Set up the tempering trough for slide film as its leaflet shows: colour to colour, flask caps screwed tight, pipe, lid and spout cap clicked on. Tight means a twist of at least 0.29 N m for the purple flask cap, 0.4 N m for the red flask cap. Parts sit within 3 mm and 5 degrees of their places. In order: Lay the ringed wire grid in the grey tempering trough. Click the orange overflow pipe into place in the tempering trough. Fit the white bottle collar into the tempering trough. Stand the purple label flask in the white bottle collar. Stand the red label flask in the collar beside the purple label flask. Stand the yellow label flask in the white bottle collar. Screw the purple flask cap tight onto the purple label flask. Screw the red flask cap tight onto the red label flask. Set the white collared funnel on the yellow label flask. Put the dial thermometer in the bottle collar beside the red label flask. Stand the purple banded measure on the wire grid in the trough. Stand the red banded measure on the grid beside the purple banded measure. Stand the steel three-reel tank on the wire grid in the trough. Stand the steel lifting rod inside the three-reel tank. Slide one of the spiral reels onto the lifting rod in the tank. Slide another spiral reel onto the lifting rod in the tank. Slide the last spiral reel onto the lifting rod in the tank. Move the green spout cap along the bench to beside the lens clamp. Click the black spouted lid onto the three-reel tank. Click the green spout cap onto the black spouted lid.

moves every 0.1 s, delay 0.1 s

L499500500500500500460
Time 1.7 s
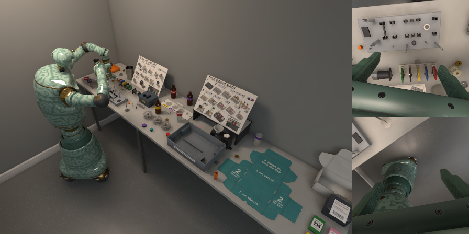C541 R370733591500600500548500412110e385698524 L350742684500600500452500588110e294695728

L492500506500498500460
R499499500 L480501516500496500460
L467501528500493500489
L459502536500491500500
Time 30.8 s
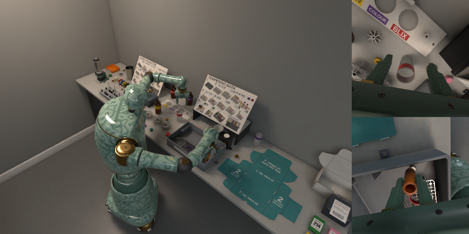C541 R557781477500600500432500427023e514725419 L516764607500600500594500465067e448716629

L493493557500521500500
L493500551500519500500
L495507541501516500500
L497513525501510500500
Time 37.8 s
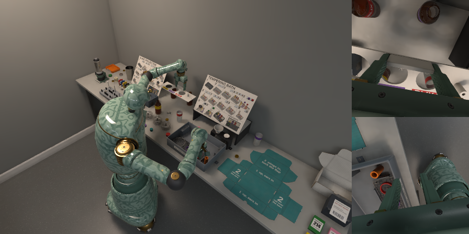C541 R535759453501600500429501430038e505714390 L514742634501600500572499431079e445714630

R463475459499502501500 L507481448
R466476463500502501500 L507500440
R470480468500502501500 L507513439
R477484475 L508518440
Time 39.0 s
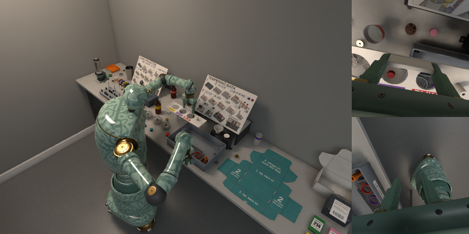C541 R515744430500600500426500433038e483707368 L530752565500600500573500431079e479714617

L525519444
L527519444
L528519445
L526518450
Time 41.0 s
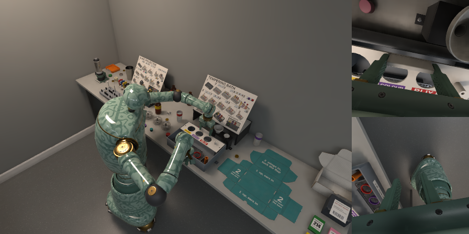C541 R515744430500600500426500433038e483707368 L559775531498600498572499430079e507727581

L499510500
L500510499
L500509500
L499505500
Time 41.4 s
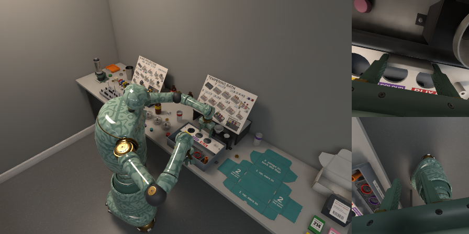C541 R515744430500600500426500433038e483707368 L559779531498600498572500431079e507730581

hold
hold
hold
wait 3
L499499500500500500515
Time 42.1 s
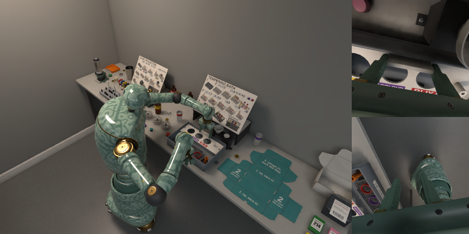C541 R515744430500600500426500433038e483707368 L559780531498600497572500431079e506731581

hold
L500498500
L500487501
L499473502
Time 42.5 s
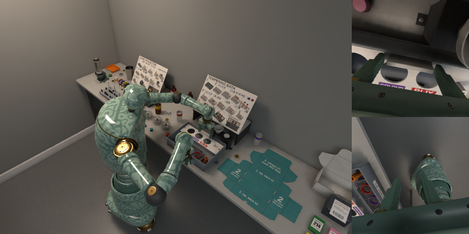C541 R515744430500600500426500433038e483707368 L559780531498600497572500431094e506731581

L494459508500499500500
L489453515500497500500
L484460522501487499500
L480471527502476499500
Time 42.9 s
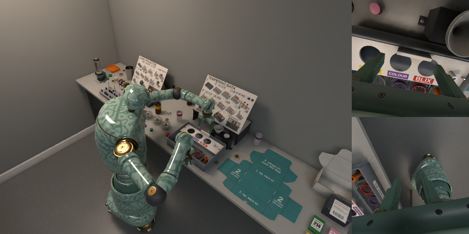C541 R515744430500600500426500433038e483707368 L557765534499600497573499432094e506722585

L476483533502469498500
L473490538501468498500
L471494542501468498500
L470496543501468498500
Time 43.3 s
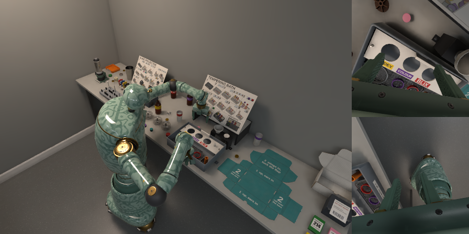C541 R515744430500600500426500433038e483707368 L548757547503600499594497465094e497714599

L470497544500467497500
L472497545500467497500
L475497545499467498500
L479497545499468497500
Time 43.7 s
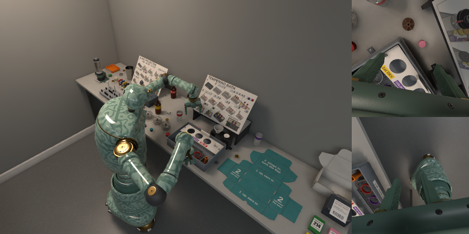C541 R515744430500600500426500433038e483707368 L536755565508600502599492511094e482711615

L483497547499468497500
L486497548499468497500
L490496548498468496500
L494496548498468496500
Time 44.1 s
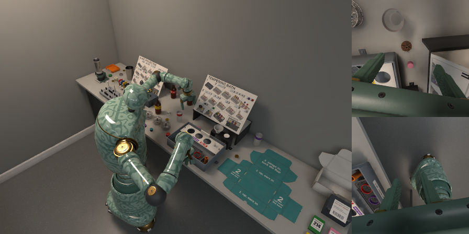C541 R515744430500600500426500433038e483707368 L529754584511599504583489554094e465711624

L497496549498468496500
L500497550498468495500
L504497551497469495500
L507496552497468495500
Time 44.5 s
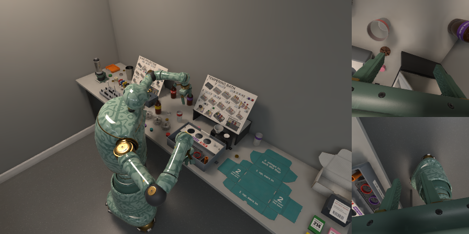C541 R515744430500600500426500433038e483707368 L527753605515599506549487586094e453712628

L508496552497469495500
L509496551497469494500
L509497548496469494500
L509499544495469494500
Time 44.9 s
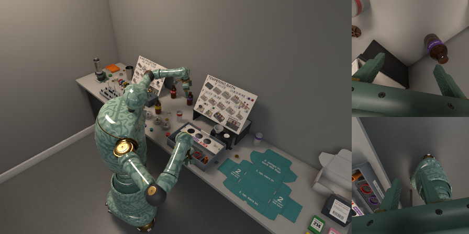C541 R515744430500600500426500433038e483707368 L530751626519598508505491599094e450713629

L507502537496474495500
L506504530497480495500
L505507521499487497500
L503510513500492498500
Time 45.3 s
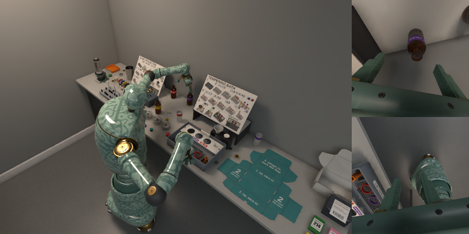C541 R515744430500600500426500433038e483707368 L533752643523597509467499594094e450713629

L501509506
hold
L500500500500500500500
hold
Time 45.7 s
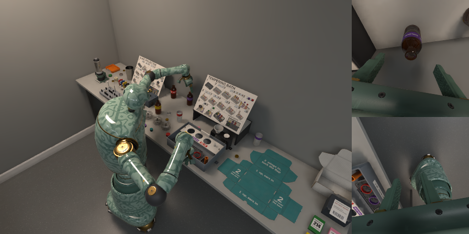C541 R515744430500600500426500433038e483707368 L534755646524597511460499592094e451714629

hold
L502510501500500500460
L504520502500500499460
L505525503499500499460
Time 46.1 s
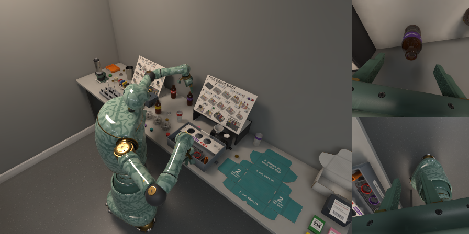C541 R515744430500600500426500433038e483707368 L535757646524597511460499592092e451714629

L505523503500500499489
L504519502500500500500
L503515502
L501508501
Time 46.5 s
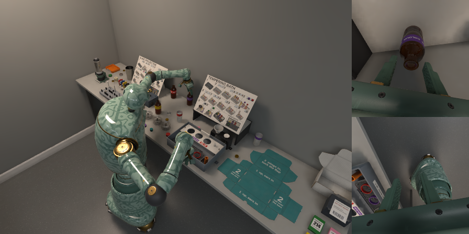C541 R515744430500600500426500433038e483707368 L537766648524596510460500592050e453716628

L500502500
hold
hold
L500500500500500500473
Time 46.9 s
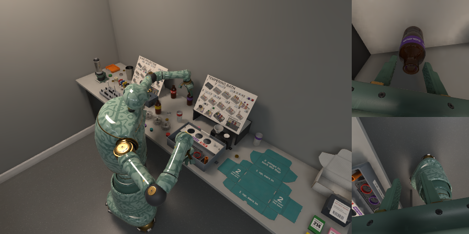C541 R515744430500600500426500433038e483707368 L537769648524597510460500592050e453716628

hold
hold
hold
L499497499
L500484499500500500495
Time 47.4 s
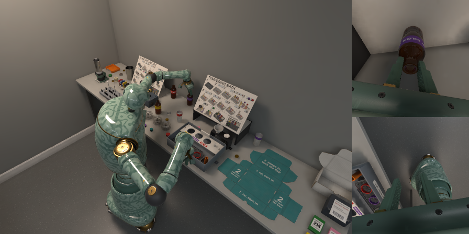C541 R515744430500600500426500433038e483707368 L537769648524597510460500592027e453716628

L500467500
L499452498e502488500
L498444494
L495444483
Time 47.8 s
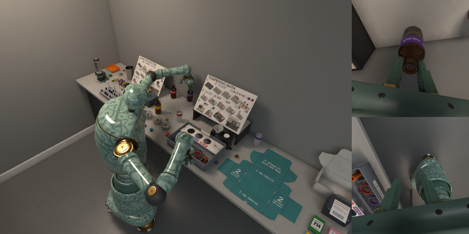C541 R515744430500600500426500433038e483707368 L537755647524597510460500592027e454714628

L491451471500501500500
L487464459
L484476450500502500500
L482489444500502500500
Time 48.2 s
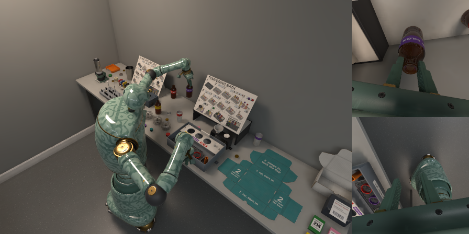C541 R515744430500600500426500433038e483707368 L533737634524596510461500592027e453710628

L482496442499502500500
L483499440499502500500
L485499440
L490500440499502501500
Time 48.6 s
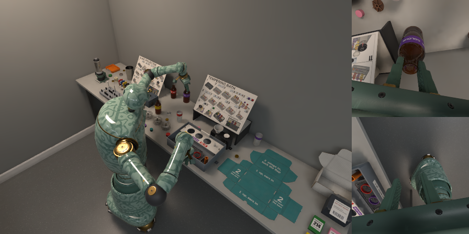C541 R515744430500600500426500433038e483707368 L526735610525596510464500593027e450710629

Re500499500 L494500439499502501500e521488494
L500500438
L504500439500502500500
L510500439
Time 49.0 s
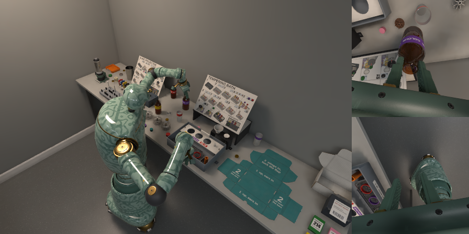C541 R515744430500600500426500433038e483707368 L525735585524597509465500594027e458705626

L515500441499502500500
L520500442499502500500
L524500443
L526500444499502500500
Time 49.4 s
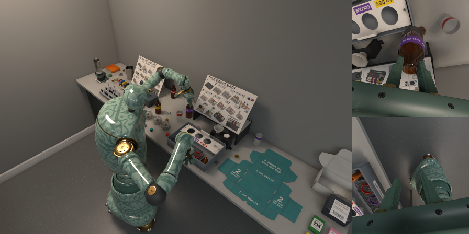C541 R515744430500600500426500433038e483707368 L532735562524597509468500595027e476699617

L527501445
L527505447500502499500
L526510449500502499500
L520520460
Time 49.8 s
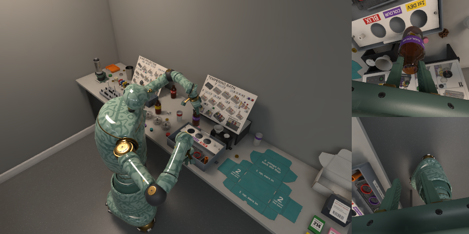C541 R515744430500600500426500433038e483707368 L544736540525597508470499595027e494694600

L513527473499501500500
L506526487
L502520495
L500512498
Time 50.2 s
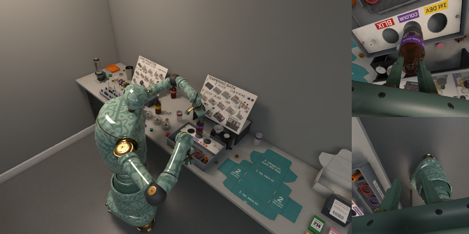C541 R515744430500600500426500433038e483707368 L549746530525597508471500596027e502699590

hold
hold
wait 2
L499502499
L499504498
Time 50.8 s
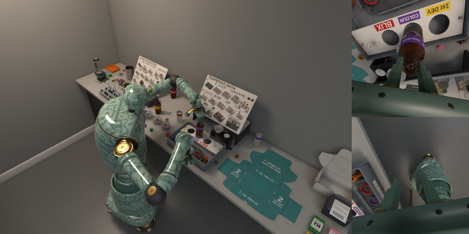C541 R515744430500600500426500433038e483707368 L549748530525597507471500596027e502700590

L499508498e502510500
L499510498e502511500
L499514499
L499516500
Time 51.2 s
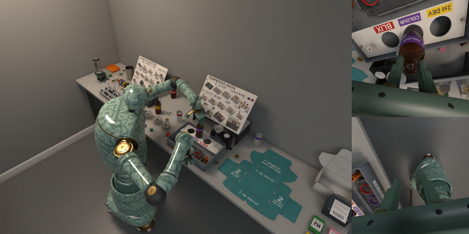C541 R515744430500600500426500433038e483707368 L549752529525597507471500596027e503704589

L499517500
L499517500
L499518500
L499518501
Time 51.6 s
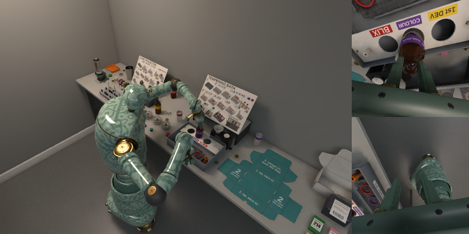C541 R515744430500600500426500433038e483707368 L549759529525597507471500596027e504708589

L499517501
L499514500
L499508500
hold
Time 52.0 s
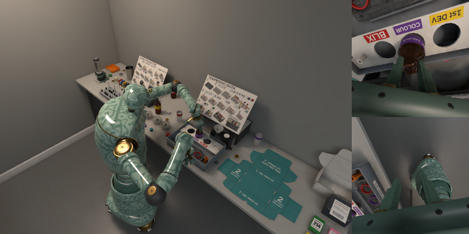C541 R515744430500600500426500433038e483707368 L549767529525597507471500596027e504713590

hold
L499500500500500500523
hold
hold
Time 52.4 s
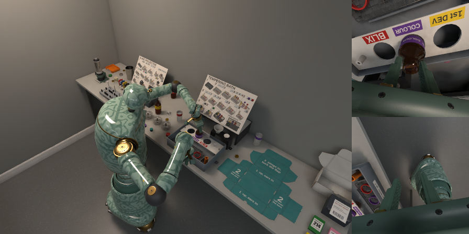C541 R515744430500600500426500433038e483707368 L549767529525597507471500596048e504713590

hold
L500491501
L500476501
L497463510
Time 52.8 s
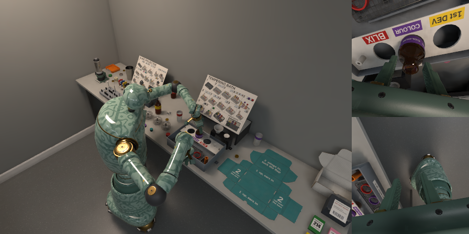C541 R515744430500600500426500433038e483707368 L549766529525597507471500596050e504712590

L491459524499500501500
L486467540499499502500
L483484552499498503500
L481497557499497503500
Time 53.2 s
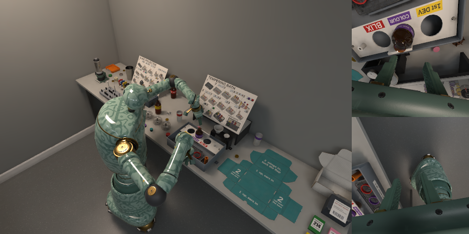C541 R515744430500600500426500433038e483707368 L546751538524597506471501596050e498704598

L479501560499497503500
L479502560499497503500
L479502561499498503500
L479502560499498503500
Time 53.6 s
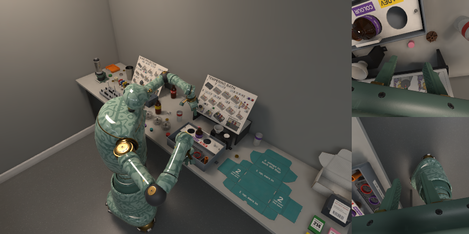C541 R515744430500600500426500433038e483707368 L538751562520598505467502594050e481706615

L479502560499497504500
L479503559500497504500
L479503560500497503500
L479502560499498503500
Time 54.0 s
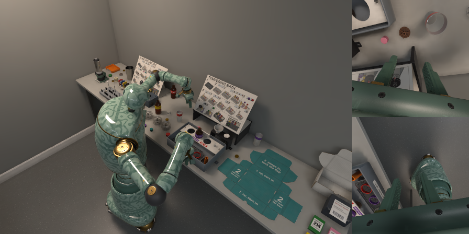C541 R515744430500600500426500433038e483707368 L529752587516599504464502593050e462710625

L480502560499498503500
L480502560500497503500
L480502558500497503500
L479501559500497503500
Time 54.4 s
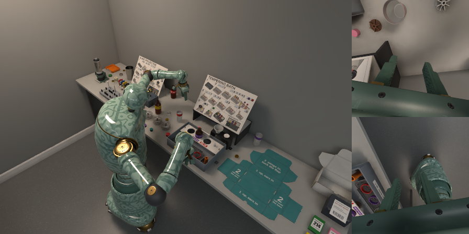C541 R515744430500600500426500433038e483707368 L521753612512599503461502592050e446713629

L480501560500498503500
L480502559500498503500
L480502559499497503500
L480502558500497503500
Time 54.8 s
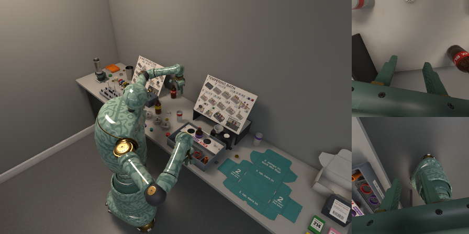C541 R515744430500600500426500433038e483707368 L512754637507600502458502591050e438714630

L480501559500497503500
L481502558500498503500
L482501554500498503500
L485501545501498502500
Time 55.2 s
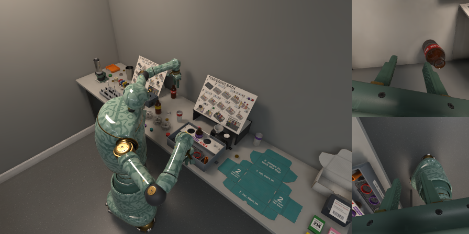C541 R515744430500600500426500433038e483707368 L504755661503600500454502589050e438714630

L489501535501498502500
L494500522
L498500510
hold
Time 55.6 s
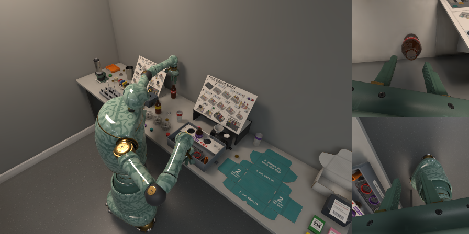C541 R515744430500600500426500433038e483707368 L499755676501600499452501588050e445713630

hold
hold
L499511498
L498521496
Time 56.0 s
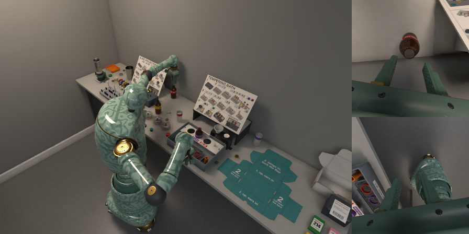C541 R515744430500600500426500433038e483707368 L499755677501600500452500588050e445713630

L498526497
L499525498
L499521499
L499515499
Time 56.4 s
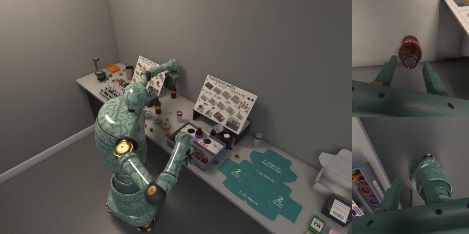C541 R515744430500600500426500433038e483707368 L498765675500600500452500588050e442715630

L499508500
hold
hold
hold
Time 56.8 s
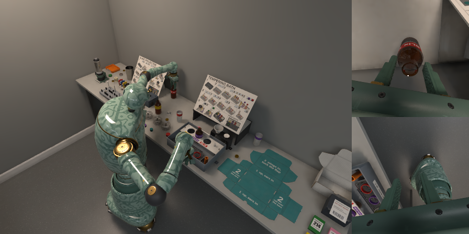C541 R515744430500600500426500433038e483707368 L498769675500600500452500588050e441715630

L500499500500500500473
hold
hold
hold
